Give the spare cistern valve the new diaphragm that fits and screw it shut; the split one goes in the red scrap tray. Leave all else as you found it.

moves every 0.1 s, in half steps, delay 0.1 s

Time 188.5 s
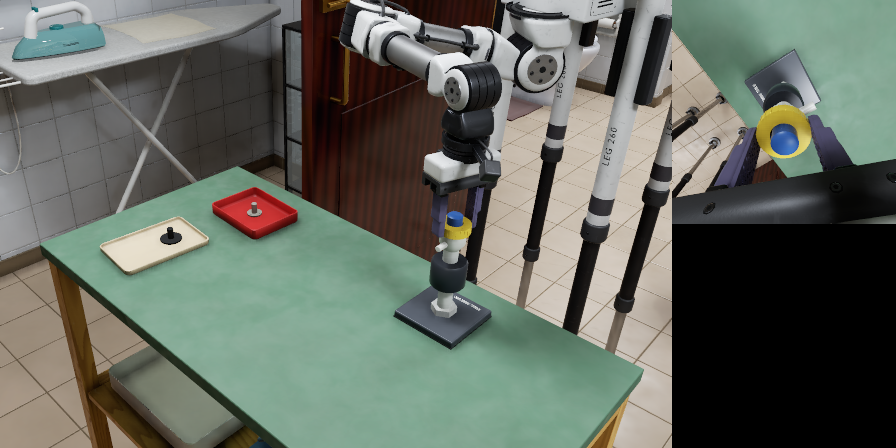C531 R548638481500600500409499458052e512581564

R499502498499616498500
R501500497499616498500
R501500497500616500500
R501500497499614498500
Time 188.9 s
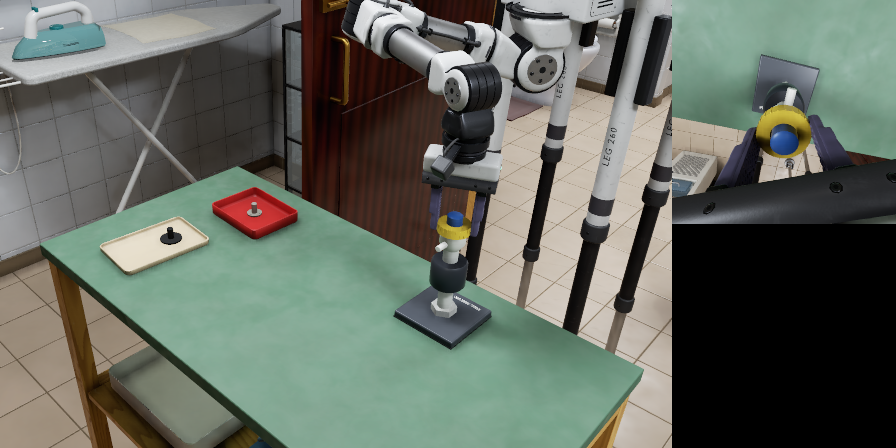C531 R548638481500600500407500537052e513576565

R499500498499614498500e503494501
R499500498500614500500e497508499
R499500498500616500500
R499500498500616500500e500498500
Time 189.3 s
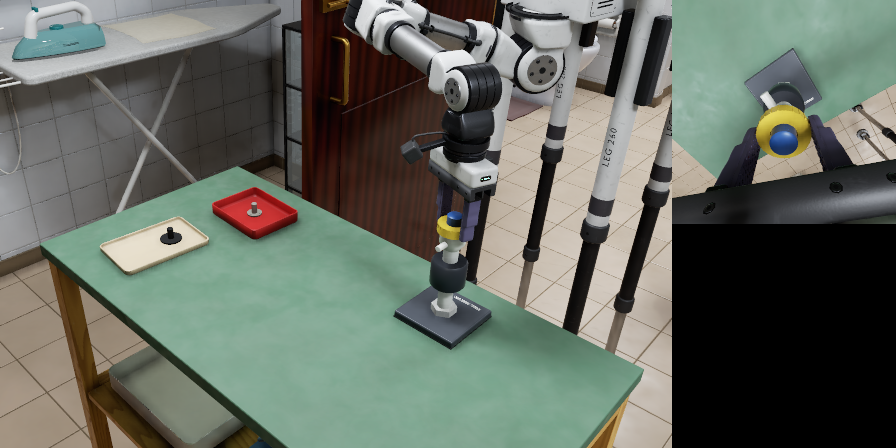C531 R548638481500600500463500593052e514573565

R499502498500616500500e499506498
R499502498500614500500
R499502498500608500500
R499500498500570500500
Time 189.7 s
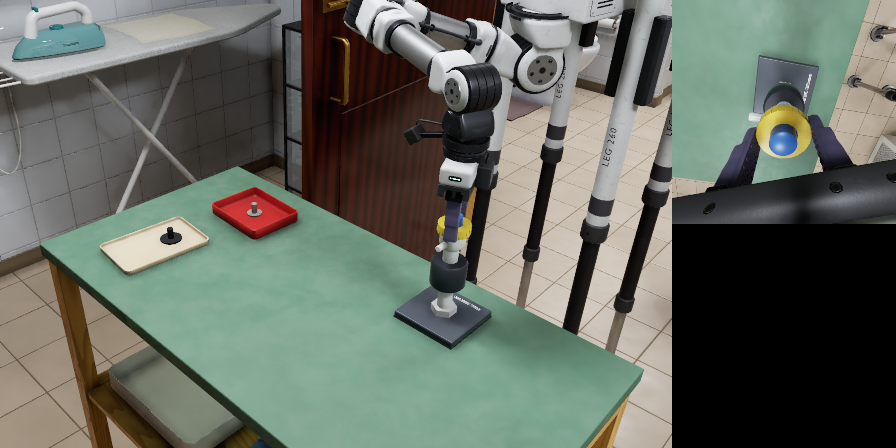C531 R548638481500600500541500591052e514573565

R499500498500528500500
hold
hold
R499500498500500500515
R499500498500500500510
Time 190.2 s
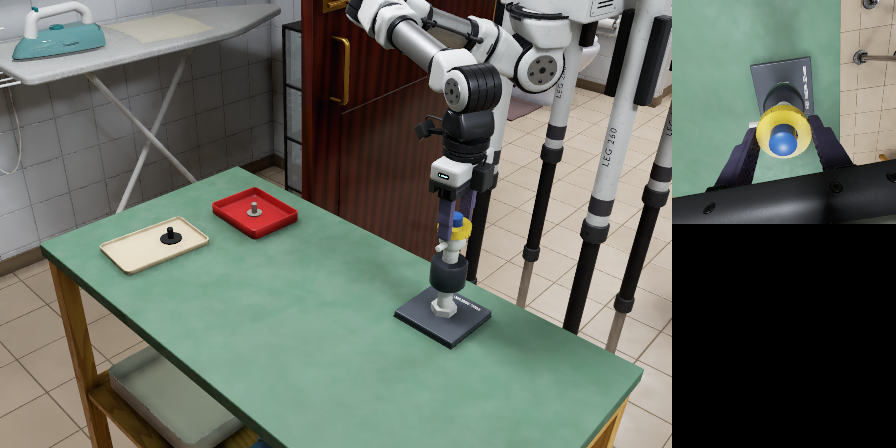C531 R548638481500600500560500580052e515570565

hold
hold
R500500500500490500500
R501500502500452500500
